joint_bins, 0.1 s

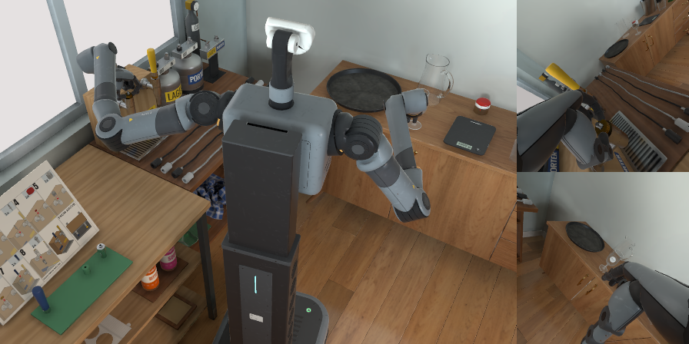R joints -1 37 -1 127 28 -83 22, 510 -326 211, 0 0 -100, 100 0 0, 96, tips 17 -13 122, 29 106 123, 6 107 125, -18 107 121. L joints -38 64 53 93 101 -82 -51, 307 656 270, 1 0 -100, -91 42 0, 8, tips 18 -28 106, 25 -63 107, 6 -44 68, -13 -41 61. Torso joints 725. Base. Camera -1064 -321 1395, 69 24 -68, 32 -95 -1

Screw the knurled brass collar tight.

128 128 128 128 128 128 128 255 128 128 128 128 128 128 128 128 128 128 128 128 135 134 123 118 133 117 110 0 128 128 128 128 128 128 128 128 128 128 128 128 128 128 128 128
